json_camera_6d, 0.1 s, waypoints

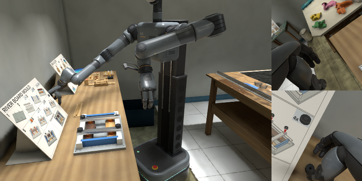R -528 93 1251, 2 98 21, -100 3 -4, 44, tips 17 17 124, 26 76 125, 6 77 125, -13 40 66. L 43 57 881, 2 93 36, -21 -35 91, 41, tips 17 -18 123, 26 -75 124, 6 -75 124, -13 -40 66. Base. Camera 590, -2 -93 -36
{"right": {"position": [-0.528, 0.093, 1.251], "rotation": [0.043, 0.205, -0.978, -0.999, 0.031, -0.038], "gripper": 0.044, "thumb": [0.017, 0.017, 0.124], "index": [0.026, 0.076, 0.125], "middle": [0.006, 0.077, 0.125], "ring": [-0.013, 0.040, 0.066]}, "left": {"position": [0.043, 0.057, 0.881], "rotation": [-0.977, 0.092, -0.192, -0.212, -0.349, 0.913], "gripper": 0.041, "thumb": [0.017, -0.018, 0.123], "index": [0.026, -0.075, 0.124], "middle": [0.006, -0.075, 0.124], "ring": [-0.013, -0.040, 0.066]}, "base": [0.000, 0.000, 0.000]}

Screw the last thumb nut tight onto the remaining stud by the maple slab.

{"right": {"position": [-0.527, 0.132, 1.269], "rotation": [0.043, 0.205, -0.978, -0.999, 0.031, -0.037], "gripper": 0.044, "thumb": [0.017, 0.016, 0.124], "index": [0.026, 0.076, 0.125], "middle": [0.006, 0.078, 0.125], "ring": [-0.013, 0.040, 0.066]}, "left": {"position": [0.044, 0.058, 0.881], "rotation": [-0.977, 0.092, -0.192, -0.212, -0.349, 0.913], "gripper": 0.041, "thumb": [0.017, -0.018, 0.123], "index": [0.026, -0.076, 0.124], "middle": [0.006, -0.076, 0.124], "ring": [-0.013, -0.040, 0.067]}, "base": [0.000, 0.000, 0.000]}
